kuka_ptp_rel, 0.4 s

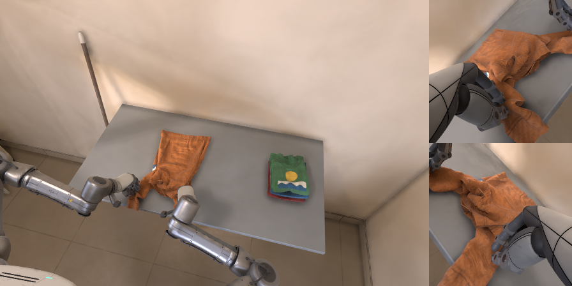R joints 37 47 -48 134 31 -86 55, 553 -133 49, 3 1 -100, 94 34 4, 0, tips 17 43 134, 25 60 135, 6 59 135, -11 60 131. L joints 78 59 -98 135 28 -63 94, 550 102 49, 3 -1 -100, -94 33 -3, 0, tips 18 -49 131, 22 -63 136, 7 -61 135, -11 -56 131. Torso joints 695. Base. Camera 99 -358 1104, 60 13 -79, 23 -97 1

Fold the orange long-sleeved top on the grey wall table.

R: PTP_REL {A1 1.19, A2 -2.51, A3 -0.82, A4 -0.56, A5 -2.07, A6 -4.35, A7 4.22}
R: GRIP(12.5)
R: SET_thumb({thumb_x -0.3, thumb_y -3.5, thumb_z 0.2})
R: SET_index({index_x -0.2, index_y 4.1, index_z 0.5})
R: SET_middle({middle_x 0.0, middle_y 4.5, middle_z 0.6})
R: SET_ring({ring_x 0.0, ring_y 4.1, ring_z 0.0})
L: GRIP(0.4)
L: SET_index({index_x -0.1, index_y 0.9, index_z -0.4})
